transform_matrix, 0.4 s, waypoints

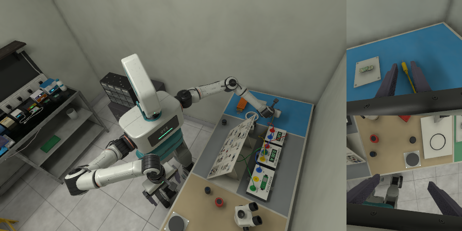R 394 -197 378, 0 0 -100, 0 -100 0, 128. L 374 809 43, -10 77 -63, 99 13 0, 34. Base. Camera 746 -261 1229, -58 33 -74, 65 74 -18
right matrix: 1.000 0.000 0.000 0.394 0.000 -1.000 0.000 -0.197 0.000 0.000 -1.000 0.378; gripper: 0.128
left matrix: -0.079 0.992 -0.101 0.374 0.621 0.128 0.773 0.809 0.780 -0.002 -0.626 0.043; gripper: 0.034
base: 0.000 0.000 0.000

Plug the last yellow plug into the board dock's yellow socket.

left matrix: -0.071 0.992 -0.107 0.372 0.562 0.128 0.817 0.826 0.824 -0.002 -0.566 0.019
